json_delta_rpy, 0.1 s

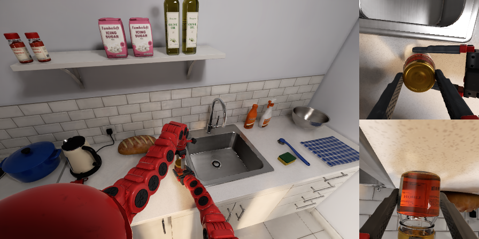R 642 345 949, 52 73 -45, -81 58 0, 69. L 643 345 1012, 1 0 -100, -56 -83 0, 57. Camera 159 49 1736, 69 43 -59, 53 -85 0

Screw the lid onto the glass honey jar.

{"right": {"position": {"x": 0.0, "y": -0.1, "z": 0.0}, "grip": 0.71}, "left": {"position": {"x": -0.1, "y": -0.3, "z": -0.5}, "rotation": {"roll": 0.0, "pitch": 0.1, "yaw": -9.7}, "grip": 0.57}}
